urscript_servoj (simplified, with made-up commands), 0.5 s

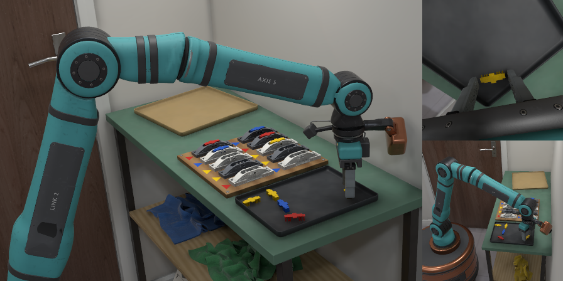R joints 16 16 94 0 70 15, 778 -201 26, 0 0 -100, 51 86 0, 53. Camera -30 -1305 761, 36 84 -40, 90 -43 -9
servoj([0.2739, 0.2841, 1.6340, 0.0005, 1.2188, 0.2625])
rq_move(133)

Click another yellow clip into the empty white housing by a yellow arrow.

servoj([0.2748, 0.2857, 1.6333, 0.0016, 1.2206, 0.2613])
rq_move(179)
